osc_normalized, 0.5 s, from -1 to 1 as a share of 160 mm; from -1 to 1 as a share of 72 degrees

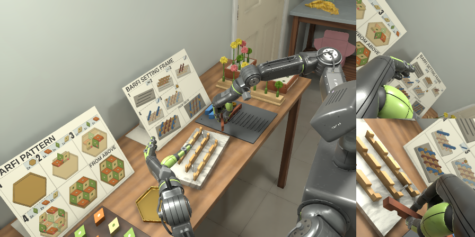R 481 -269 112, 0 -1 -100, 93 38 0, 0, tips 15 36 124, 16 56 125, 7 45 63, -10 42 56, -22 42 50. L 482 130 293, 8 -99 11, -99 -7 9, 96, tips 15 12 123, 21 -106 124, 4 -106 125, -13 -107 122, -28 -104 102. Base. Camera 68 756 932, 42 -69 -59, -88 -48 -7

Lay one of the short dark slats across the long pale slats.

[0.034, 0.380, -0.002, 0.003, 0.004, 0.183, 1.00, 0.000, 0.000, 0.000, 0.000, 0.000, 0.000, 0.000, 0.000, 0.000, 0.000, 0.000, 0.000, 0.000, 0.000, 0.000, 0.000, 0.003, 0.000, 0.000, 0.000, 0.000, -1.00, 0.000, 0.000, 0.000, 0.000, 0.000, 0.000, 0.000, 0.000, 0.000, 0.000, 0.000, 0.000, 0.000, 0.000, 0.000, 0.000, 0.000, 0.000]
